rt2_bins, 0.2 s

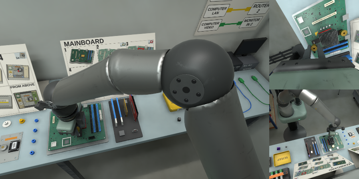R 440 371 80, 0 0 -100, 95 -30 0, 21. Base. Camera 135 258 668, 60 -20 -78, -24 -97 6

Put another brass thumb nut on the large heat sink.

0 128 129 121 128 128 128 221 128 128 128
